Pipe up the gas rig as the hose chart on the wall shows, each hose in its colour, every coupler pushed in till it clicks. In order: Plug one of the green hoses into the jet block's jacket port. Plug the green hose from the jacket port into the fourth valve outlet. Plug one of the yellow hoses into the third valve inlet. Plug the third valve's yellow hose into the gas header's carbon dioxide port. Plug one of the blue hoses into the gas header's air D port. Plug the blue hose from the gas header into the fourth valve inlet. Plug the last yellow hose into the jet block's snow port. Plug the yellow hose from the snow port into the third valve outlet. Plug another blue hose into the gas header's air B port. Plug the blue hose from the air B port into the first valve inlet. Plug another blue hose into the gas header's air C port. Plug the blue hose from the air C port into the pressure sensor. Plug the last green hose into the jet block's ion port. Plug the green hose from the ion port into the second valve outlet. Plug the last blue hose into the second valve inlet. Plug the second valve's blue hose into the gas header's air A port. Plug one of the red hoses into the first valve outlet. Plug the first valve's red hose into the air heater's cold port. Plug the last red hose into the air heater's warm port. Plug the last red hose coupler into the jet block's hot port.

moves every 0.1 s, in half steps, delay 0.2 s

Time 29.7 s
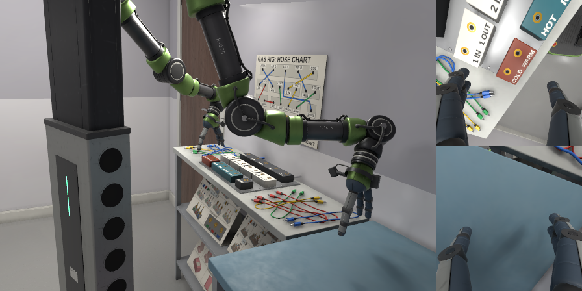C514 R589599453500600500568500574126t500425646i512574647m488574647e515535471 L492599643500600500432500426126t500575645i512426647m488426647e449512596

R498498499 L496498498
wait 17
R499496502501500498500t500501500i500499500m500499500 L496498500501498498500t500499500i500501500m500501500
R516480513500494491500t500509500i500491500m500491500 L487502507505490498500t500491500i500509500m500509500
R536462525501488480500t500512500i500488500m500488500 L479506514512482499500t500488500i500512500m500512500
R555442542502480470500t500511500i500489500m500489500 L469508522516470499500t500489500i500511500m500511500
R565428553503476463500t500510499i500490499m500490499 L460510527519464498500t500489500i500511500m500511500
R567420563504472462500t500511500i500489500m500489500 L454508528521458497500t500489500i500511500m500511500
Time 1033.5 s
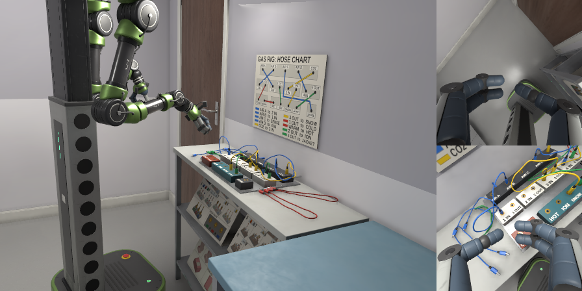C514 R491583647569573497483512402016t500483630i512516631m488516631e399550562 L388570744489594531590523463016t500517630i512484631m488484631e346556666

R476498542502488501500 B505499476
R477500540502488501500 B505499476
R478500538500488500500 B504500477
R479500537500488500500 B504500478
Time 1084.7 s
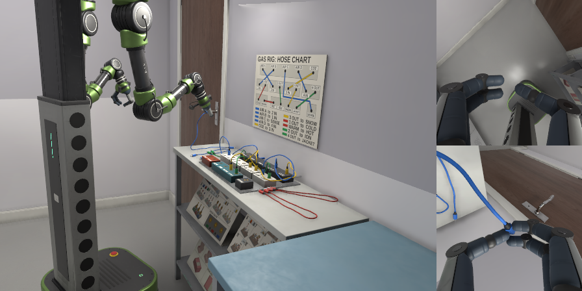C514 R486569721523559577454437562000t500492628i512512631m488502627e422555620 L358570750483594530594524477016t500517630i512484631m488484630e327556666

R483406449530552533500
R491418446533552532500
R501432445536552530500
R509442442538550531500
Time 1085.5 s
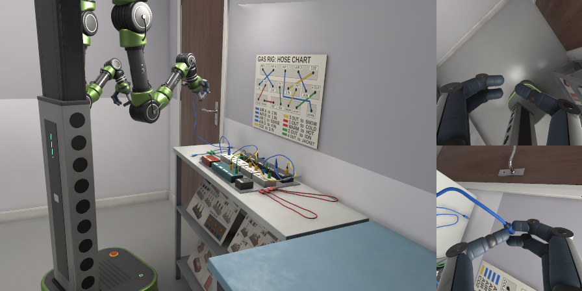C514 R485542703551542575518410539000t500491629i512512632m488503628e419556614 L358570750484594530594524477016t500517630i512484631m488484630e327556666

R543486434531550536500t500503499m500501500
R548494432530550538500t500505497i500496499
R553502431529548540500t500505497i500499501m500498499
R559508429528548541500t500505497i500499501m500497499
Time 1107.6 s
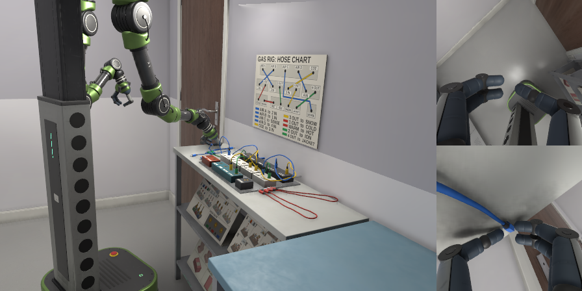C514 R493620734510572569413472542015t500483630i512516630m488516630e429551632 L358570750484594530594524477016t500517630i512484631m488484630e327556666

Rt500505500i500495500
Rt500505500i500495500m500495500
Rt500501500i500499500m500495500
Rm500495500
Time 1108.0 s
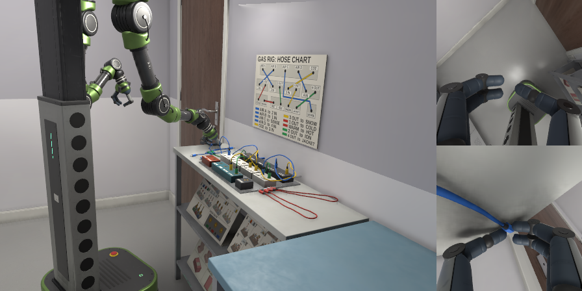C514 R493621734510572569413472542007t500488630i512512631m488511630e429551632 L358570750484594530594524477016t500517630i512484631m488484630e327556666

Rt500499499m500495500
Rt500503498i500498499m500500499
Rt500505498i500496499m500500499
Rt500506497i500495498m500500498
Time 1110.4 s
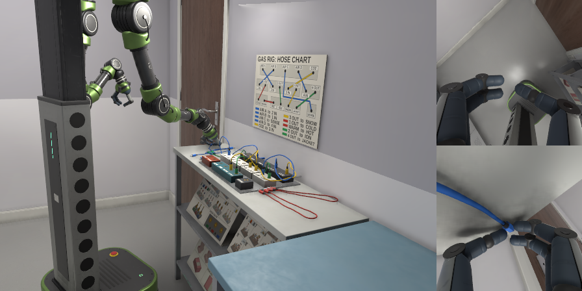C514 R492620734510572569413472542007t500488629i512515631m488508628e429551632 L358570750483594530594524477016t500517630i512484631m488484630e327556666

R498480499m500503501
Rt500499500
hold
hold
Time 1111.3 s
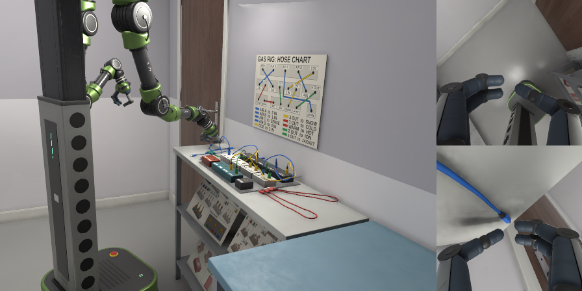C514 R492617734510572569414471543015t500483629i512516631m488515630e428551631 L358570750484594530594524477016t500517630i512484631m488484630e327556666

R499510497
R498504499
hold
hold
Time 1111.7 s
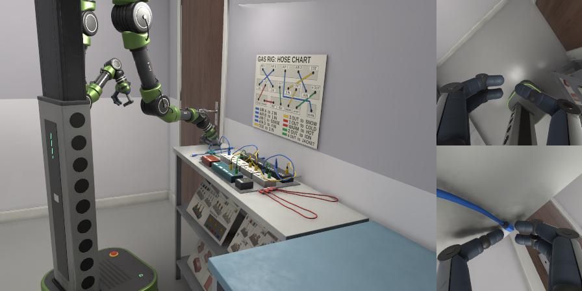C514 R492620733510572569416470544015t500483629i512516631m488515630e429551631 L358570750484594530594524477016t500517630i512484631m488484630e327556666

hold
R501500498501500503500t500504501i500496500m500496501
R501500498500500504500i500495500
R503500499501500507500t500505500i500495500m500495500
R501502498501500507500t500505500i500495500m500495500
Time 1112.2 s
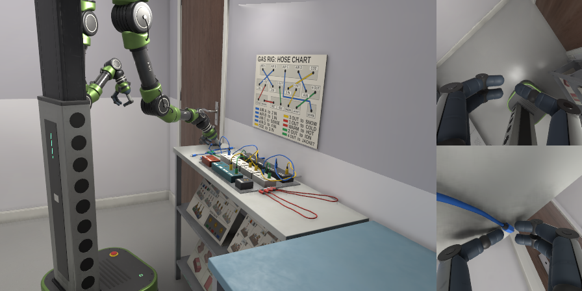C514 R492620733510572569416469544012t500485630i512515631m488514631e429551631 L358570750484594530594524477016t500517630i512484631m488484630e327556666

R501502498501500507500t500505500i500495500m500495500
R502502496502500505500t500500499i500500499m500495500
R502502496502500505500t500501499i500498499m500497500
Rt500503498i500497498m500499499
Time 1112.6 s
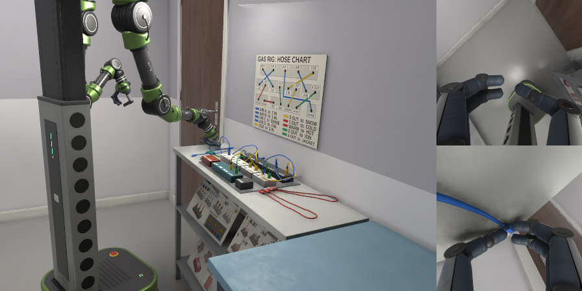C514 R492621733507572569417466544004t500489630i512512632m488508631e430551632 L358570750484594531594524477016t500517630i512484631m488484630e327556666

R501502498
hold
hold
hold
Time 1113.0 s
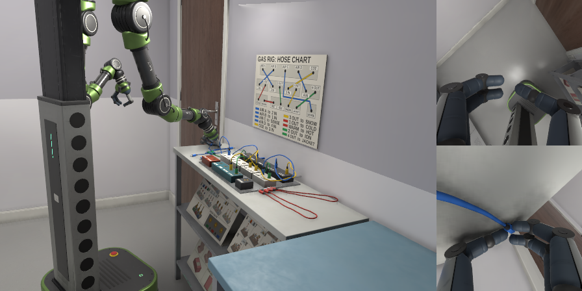C514 R492621733506572569418464544002t500490629i512513631m488506630e430551632 L358570750484594530594524477016t500517630i512484631m488484630e327556666

hold
Rt500503499i500494498m500499499
Rt500505497i500492497m500498498
hold
Rm500498499
R499494497t500504498
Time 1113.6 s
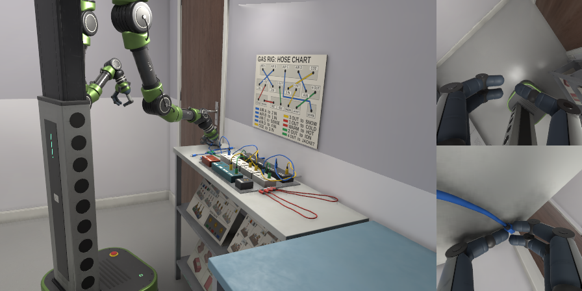C514 R493621733506572570418464544001t500491629i512513631m488506629e430551632 L358570750484594530594524477016t500517630i512484631m488484630e327556666

R499486497
R498474499i500492496
R500466500
R498472499t500503499
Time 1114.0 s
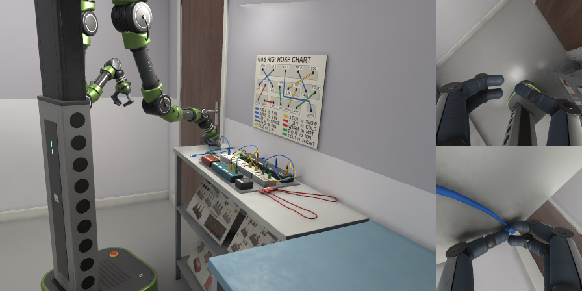C514 R493619733506572569418464544000t500491628i512513632m488504628e430551632 L358570750483594530594524477016t500517630i512484631m488484630e327556666

Rt500501500i500494496m500502501
Rt500500501
Rt500501500
hold
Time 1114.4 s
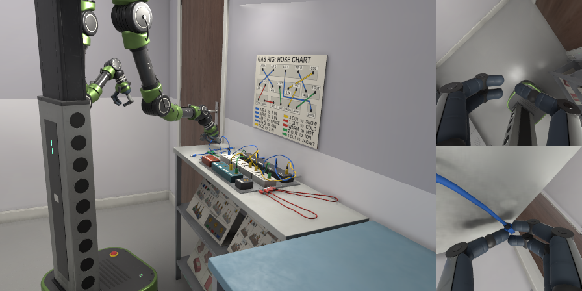C514 R492616733506572569418464544001t500491629i512512632m488505629e429551631 L358570750484594531594524477016t500517630i512484631m488484630e327556666

Ri500495497
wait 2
R498476495502504501500
R495452493504508505500
R491420487506516510500
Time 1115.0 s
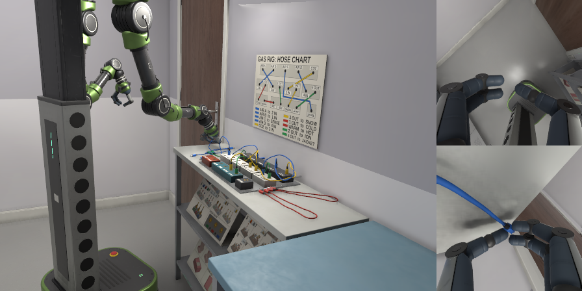C514 R493616733506572570418464544002t500490630i512512631m488506629e429551631 L358570750484594530594524477016t500517630i512484631m488484630e327556666

R485402481510522516500
R481390477512528520500t500503499i500494497
R475388474516532522500t500504498m500499500
R476388472517534524500i500493496
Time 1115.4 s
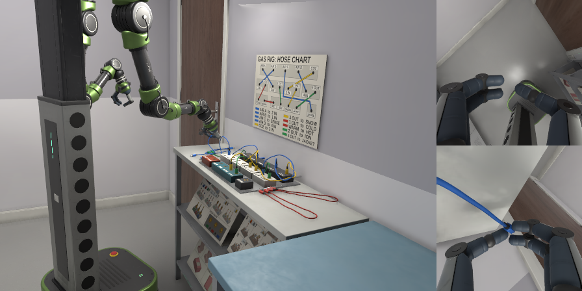C514 R492606732508570571423459549002t500490630i512512631m488506629e427553628 L358570750483594530594524477016t500517630i512484631m488484630e327556666

R474388471517536524500t500505497m500498499
R475388469517538524500i500492495
R473388468519538525500t500505497i500491495m500498499
R474390467518540527500
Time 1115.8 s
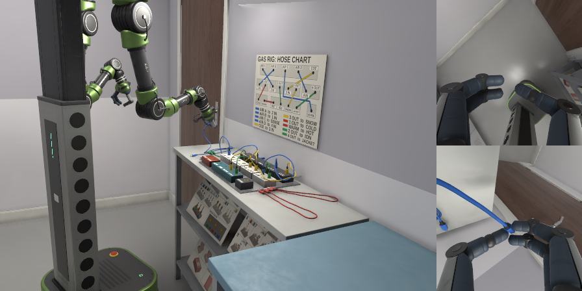C514 R488587727513565575439445558001t500491629i512512631m488505629e424554623 L358570750483594530594524477016t500517630i512484631m488484630e327556666

R475388465519542528500
R479390462521544529500
R482392457525548531500
R489402452527550530500
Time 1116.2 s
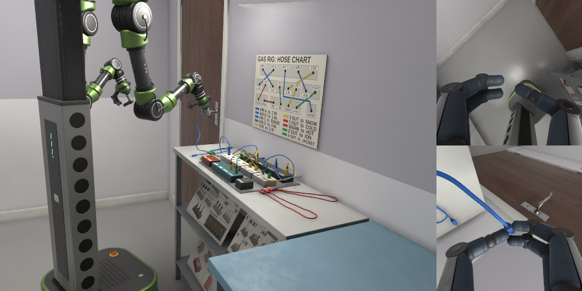C514 R484569722522559577462432563000t500491629i512512631m488503628e423555621 L358570750483594530594524477016t500517630i512484631m488484630e327556666

R495410448532550530500
R503424445535550529500
R511434443536550530500
R517446441536550530500
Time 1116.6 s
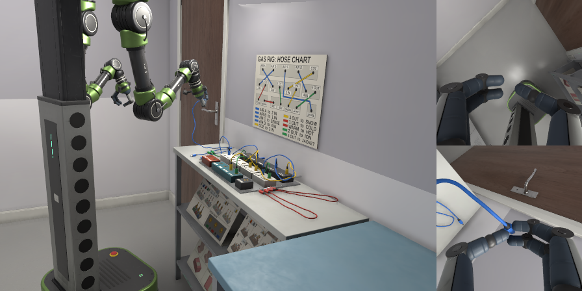C514 R482553715534552578491419558000t500491629i512512631m488503628e422555620 L358570750483594530594524477016t500517630i512484631m488484630e327556666

R522456439535550529500t500502500i500492495m500501501
R529466439534550531500t500501500i500493496m500502501
R534474437533550532500
R539482432531548536500m500502501
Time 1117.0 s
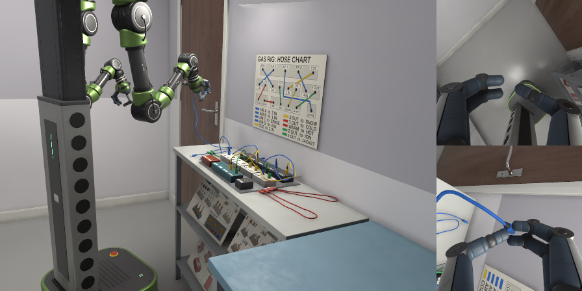C514 R485543706549543576520410539000t500491629i512512631m488503628e421556616 L358570750484594530594524477016t500517630i512484631m488484630e327556666

R544490431528548537500t500503498i500499500m500500501
R550496429527548539500t500504498i500500501m500499500
R555504427527548540500t500504498i500500501
R559510424527548540500t500503498i500498500m500498499
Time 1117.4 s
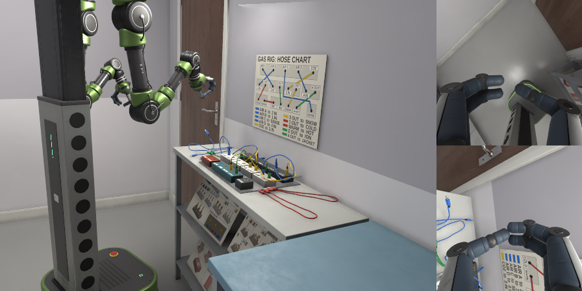C514 R493539694562542567548413510000t500493628i512506628m488505630e420556612 L358570750484594530594524477016t500517630i512484631m488484630e327556666

R561514421526546542500t500503498m500497498
R560518423522542540500t500504498i500497499m500496498
R542512445515528528500t500501501i500500501m500499500
R520508470508516515500t500499502i500501501m500500501
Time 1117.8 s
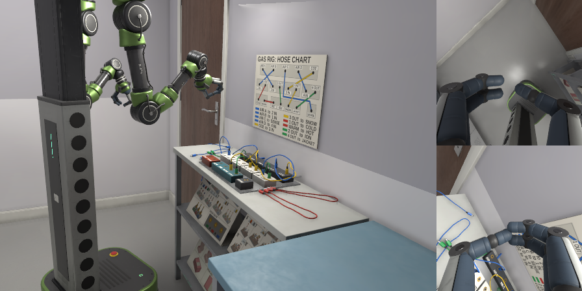C514 R501541683567547557564425486000t500495627i512505629m488504629e421556610 L358570750484594530594524477016t500517630i512484631m488484630e327556666

Rt500499501
Rm500499500
Rt500501500i500499500
hold
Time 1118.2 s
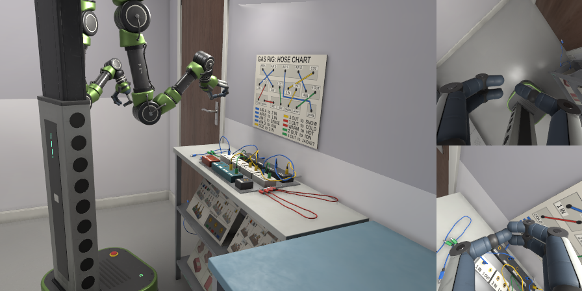C514 R507543676568552552571435473000t500495628i512506630m488505630e423556609 L358570750483594531594524477016t500517630i512484631m488484630e327556666

hold
hold
hold
hold
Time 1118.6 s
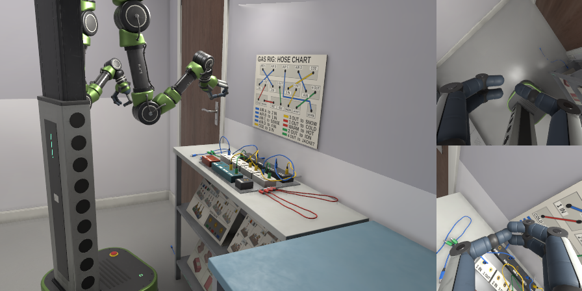C514 R506543676568552552571435473000t500495629i512506630m488504630e423556609 L358570750483594531594524477016t500517630i512484631m488484630e327556666

B501502500
B503507498
B506514496
B509522494
B512529493
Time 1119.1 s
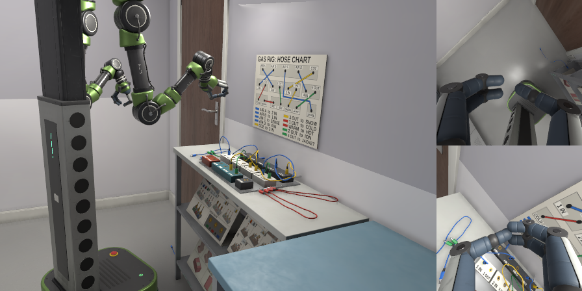C514 R506543676568552552571435472000t500495629i512506630m488504630e422556610 L358570751483594531594524477016t500517630i512484631m488484630e327556667

B515536491
B518543489
B521549487
B523553486
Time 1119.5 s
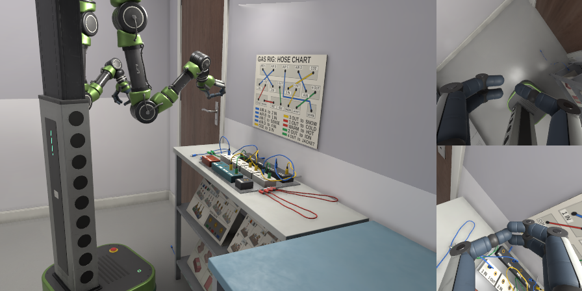C514 R502543685569552550570435471000t500495629i512506630m488504630e417556620 L355570762484594531594524475016t500517630i512484631m488484630e323556679

B525557485
B526562484
B528565483
B529567483
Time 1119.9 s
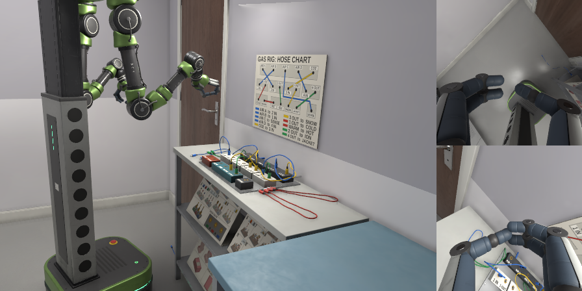C514 R495543701571552547569435468000t500495629i512506630m488504630e408556640 L352570784485594532593524471016t500517630i512484631m488484630e316556702

B530568483
B529568482
B529568482
B529567483
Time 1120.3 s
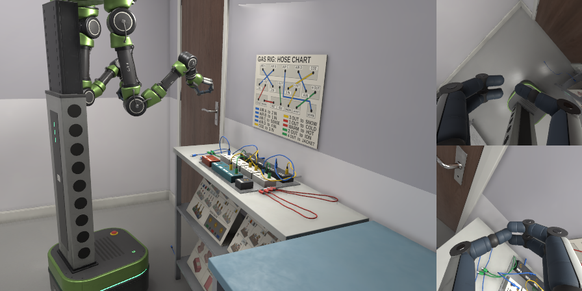C514 R486543725574552543567435465000t500495629i512506630m488504630e394556672 L347570816487594532591524466016t500517630i512484631m488484630e306556740

B528564483
B526561484
B524557485
B523553487
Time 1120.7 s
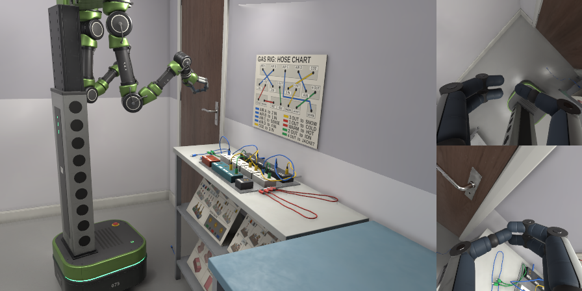C514 R480543744576552540565435462000t500495629i512506630m488504630e387556691 L345570840489594533589524462016t500517630i512484631m488484630e302556762

B520547488
B517541489
B515534491
B512528493
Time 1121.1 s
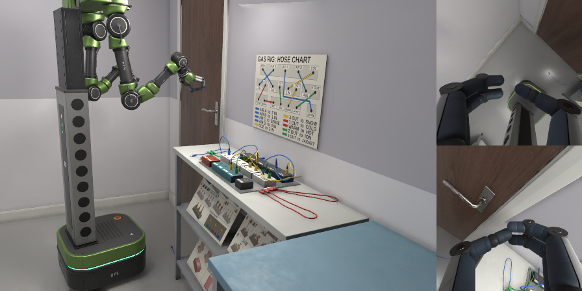C514 R475543761577552537564435459000t500495629i512506630m488504630e380556712 L345570863490594533588524459016t500517630i512484631m488484630e298556787

B509521495
B505513496
hold
hold
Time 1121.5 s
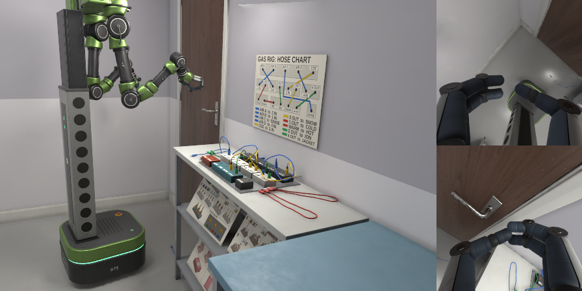C514 R473543771578552535563435458000t500495629i512506630m488504630e377556724 L345570876491594533587524457016t500517630i512484631m488484630e296556800

hold
R491506500499490493500t500499500i500501500m500500499 B500500500
R481514511495480484500t500495500i500504500m500504500
R468528519491466473500t500490501i500509501m500510501
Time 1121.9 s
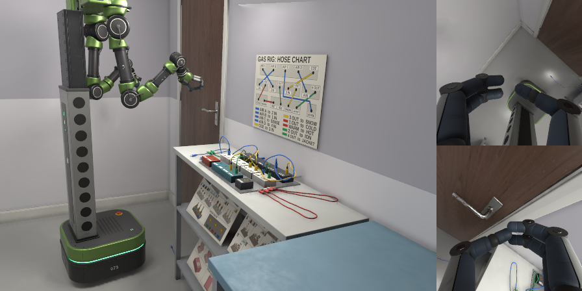C514 R473543771578552535563435457000t500495629i512506630m488504630e376556725 L345570876491594534587524456016t500517630i512484631m488484630e296556801

R458538521489456465500t500489501i500509501m500511501
R452546520488450462500
R452548518487450460500m500504500
R454548519487450460500
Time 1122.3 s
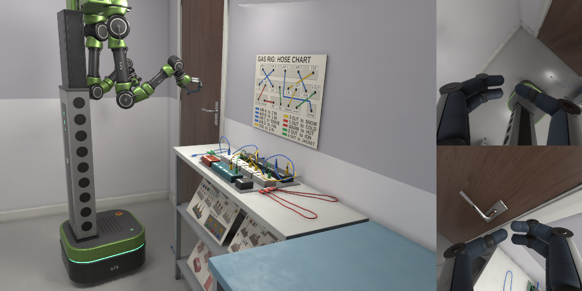C514 R469546774578544545560426470008t500487629i512512630m488512631e368557723 L345570877491594533587524456016t500517630i512484631m488484630e296556802

R456550520484450461500
R455550522482450460500
R455550522482450460500
R455550522481450459500
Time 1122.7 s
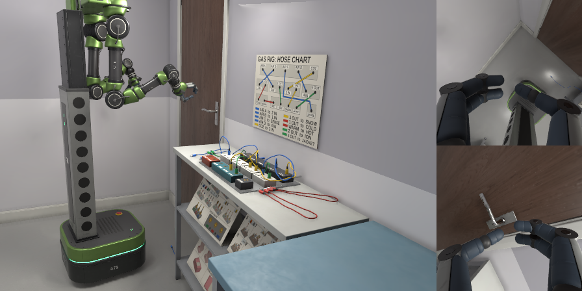C514 R461555778569530566545411494015t500483630i512515631m488516631e353557718 L345570877491594533587524456016t500517630i512484631m488484630e296556802

R455552522480450460500
R458552521480450460500
R460552522480450460500
R460554522479450462500
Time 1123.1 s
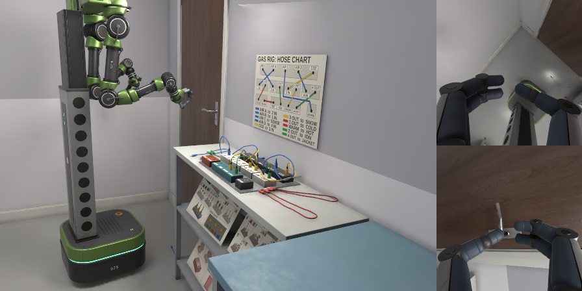C514 R454562782556525579525404512015t500483630i512515631m488516631e348556717 L345570877491594533587524456016t500517630i512484631m488484630e296556802

R461554523477450461500
R460556525477450461500
R463558524477450461500
R463560524476452463500
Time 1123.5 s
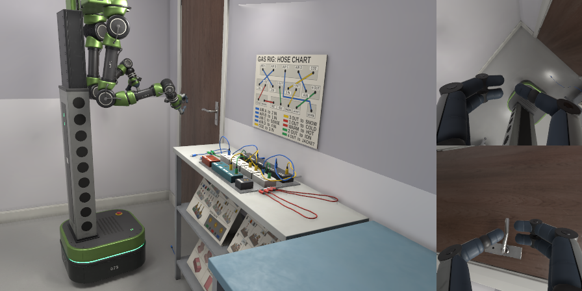C514 R448571786537524590498404527015t500483630i512515631m488516631e345555715 L345570877491594533587524456016t500517630i512484631m488484630e296556802

R465562525476452463500
R466566527476452463500
R466568527476450463500
R466572527475450465500
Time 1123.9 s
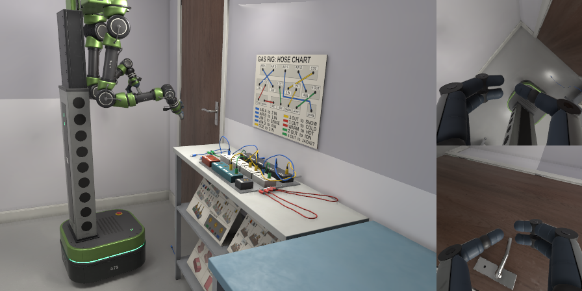C514 R441583791515532594466413535015t500483630i512515631m488516631e346555714 L345570877491594533587524456016t500517630i512484631m488484630e296556802

R468574528473450464500
R468578531473450464500
R468582531473450464500
R468584531475450465500
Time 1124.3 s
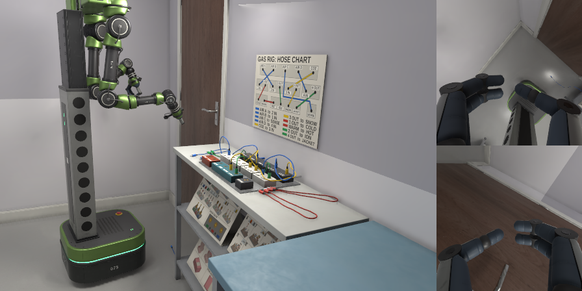C514 R436593795498542591442425533015t500483630i512515631m488516631e348556714 L345570877491594533587524456016t500517630i512484631m488484630e296556802

R468586531475452465500
R470588532475452465500
R471588530473450464500
R472590528473450464500
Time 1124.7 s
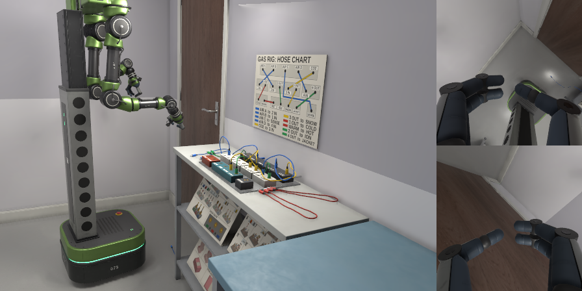C514 R430607800483556581421443523015t500483630i512516631m488516631e353556714 L345570877491594533587524456016t500517630i512484631m488484630e296556802

R473588527475450465500
R480578521480458469500
R486564515483468476500
R492540507489480486500
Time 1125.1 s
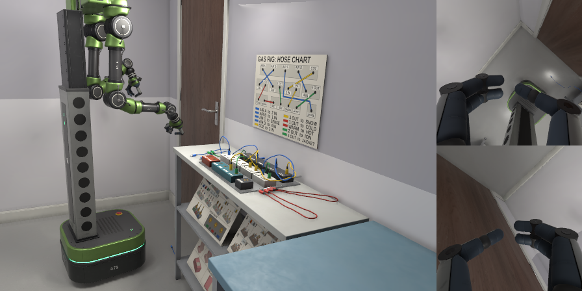C514 R426623805475572565407463505015t500483630i512516631m488516631e358557716 L345570877491594533587524456016t500517630i512484631m488484630e296556802

hold
hold
hold
hold
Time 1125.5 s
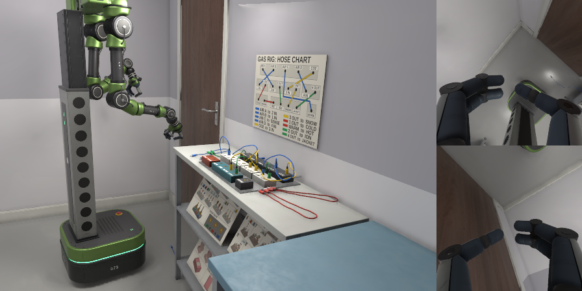C514 R424631807474579556404473493015t500483630i512516631m488516631e361557719 L345570877491594533587524456016t500517630i512484631m488484630e296556802

L498500499
R498504499 L498506499
R498512499e500514500 L498512499e500514500
R498520499e498524499 L498520499e502524501
R499530497e498534499 L499530497e501536503
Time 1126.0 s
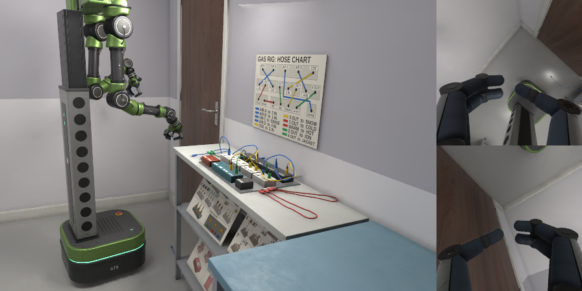C514 R424632807474579555404473493015t500483630i512516631m488516631e361557719 L345570877491594533587524456016t500517630i512484631m488484630e296556802

R499536497e498540499 L499536497e501542503
R499546497e500548500 L499546497e500548500
R498552499e500552500 L498552499e500552500
R498560499e502554501 L498560499e497554496
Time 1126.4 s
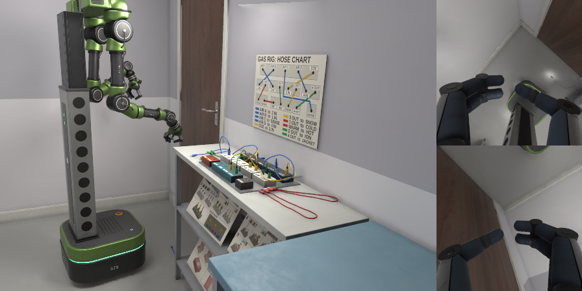C514 R424638807474579555404473493015t500483630i512516631m488516631e361564719 L345577877491594533587524456016t500517630i512484631m488484630e296563802

R500564500e504554502 L498564499e496554494
R500564500e504554502 L496564498e496554494
R500558500e500554500 L496558498e499554497
R498554499e498554499 L498554499e500554500
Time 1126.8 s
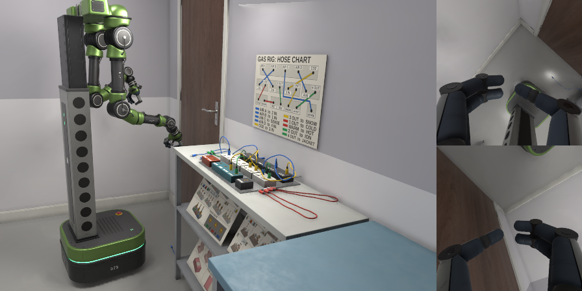C514 R424649807474579556404473493015t500483630i512516631m488516631e361573719 L345587877491594533587524456016t500517630i512484631m488484630e296572801

R498552499e498554499 L498552499e500554500
R499552497e498554499 L499552497e500554500
R499554497e498554499 L499554497e500554500
R499552497e498554499 L499552497e500556500
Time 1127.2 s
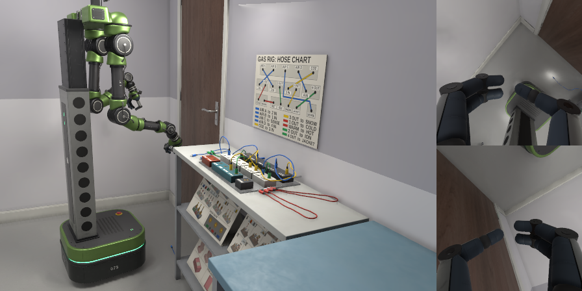C514 R424658807474579556404473493015t500483630i512516631m488516631e362582719 L345596877491594533587524456016t500517630i512484631m488484630e296580801

R498554499e498556499 L498554499e500556500
R498552499e498556499 L498552499e501556503
R498556499e500556500 L498554499e502556501
R498554499e500556500 L498554499e502556501
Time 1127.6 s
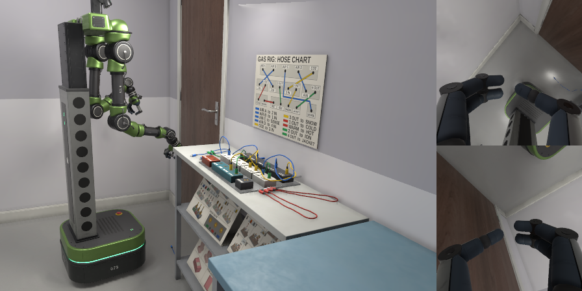C514 R424665807474579556404473493015t500483630i512516631m488516631e361588719 L345604877491594533587524456016t500517630i512484631m488484630e295587801

R498556499e500556500 L498556499e500556500
R500554500e500556500 L498556499e500556500
R498554499e500556500 L498554499e500556500
R498552499e498556499 L499552497e502556501
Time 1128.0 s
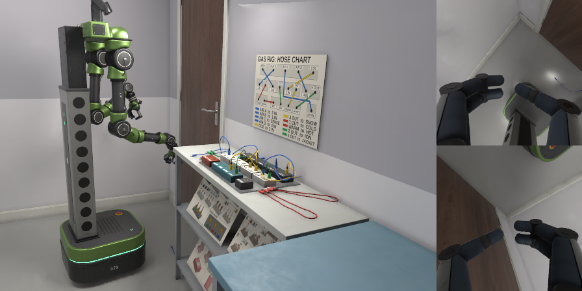C514 R424675807474579556404473493015t500483630i512516631m488516631e361598719 L345613877491594533587524456016t500517630i512484631m488484630e296596801

R498554499e498556499 L499554497e500556500
R498554499e500556500 L499554497e500556500
R500554500e500556500 L498554499e500556500
R501554498e500556500 L498556499e500556500
